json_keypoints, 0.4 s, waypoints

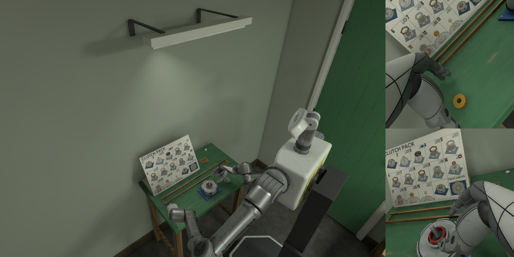R 502 63 111, 22 75 -62, 96 -28 0, 31, tips 13 18 134, 16 84 136, 7 47 81, -11 44 71. L 522 429 36, 5 -3 -100, -90 42 -5, 104, tips 9 10 133, 26 -111 135, 7 -112 136, -11 -43 71. Camera -149 935 1377, 56 -56 -61, -71 -70 -1
{"right": {"points": [475.0, -27.1, 185.9, 477.4, 70.0, 110.9, 526.2, 55.5, 111.0], "thumb": [13.3, 18.2, 134.1], "index": [16.3, 83.8, 135.7], "middle": [6.6, 46.8, 80.9], "ring": [-11.2, 43.7, 70.8]}, "left": {"points": [516.7, 432.1, 156.2, 466.4, 455.1, 33.1, 578.3, 402.9, 39.7], "thumb": [8.8, 9.8, 133.0], "index": [25.7, -111.4, 135.2], "middle": [6.5, -112.5, 135.6], "ring": [-10.8, -43.5, 71.3]}}

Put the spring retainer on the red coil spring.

{"right": {"points": [475.1, -26.9, 185.9, 444.4, 80.0, 110.8, 559.5, 45.8, 111.0], "thumb": [8.6, -10.1, 133.2], "index": [25.1, 112.3, 135.2], "middle": [6.4, 104.8, 135.6], "ring": [-11.2, 43.4, 70.6]}, "left": {"points": [516.9, 432.1, 156.1, 466.6, 455.1, 33.0, 578.4, 402.9, 39.6], "thumb": [9.2, 9.5, 133.3], "index": [25.8, -112.3, 135.0], "ring": [-10.8, -43.5, 70.9]}}
